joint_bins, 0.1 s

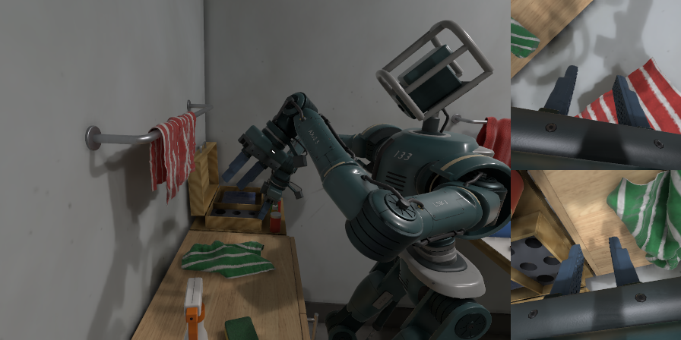R joints 86 51 -96 121 60 -79 82, 459 -189 115, 39 -4 -92, 13 99 1, 31. L joints 93 35 -63 106 60 -102 6, 542 151 363, 65 4 -76, 60 58 55, 42. Torso joints 392. Base. Camera 513 781 585, -2 -95 -30, -100 1 3

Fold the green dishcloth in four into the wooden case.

128 127 129 127 130 128 129 72 131 128 119 133 131 127 148 98 126 128 128 128
